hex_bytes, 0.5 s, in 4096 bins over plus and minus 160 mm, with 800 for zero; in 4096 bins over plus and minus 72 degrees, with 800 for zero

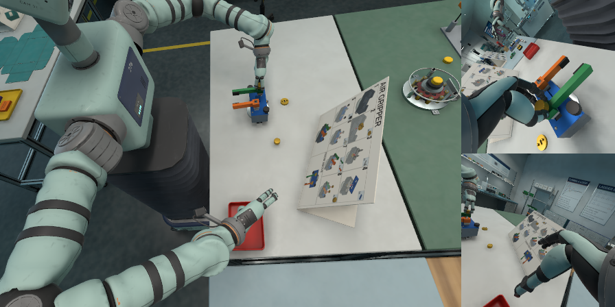R -5 628 174, 13 85 51, 87 -34 35, 81, tips 13 -10 103, 18 89 104, 3 90 105. L 33 729 685, 0 100 0, 0 0 100, 14, tips 12 -25 103, 24 -49 104, 2 -55 105. Base. Camera 1714, -10 88 46, 99 12 0

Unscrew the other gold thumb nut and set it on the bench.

7FD8028008008008000008008008008008008008008008008057FC7FE7FA80468EFD38008848638037A783E7FB7E281D800800800
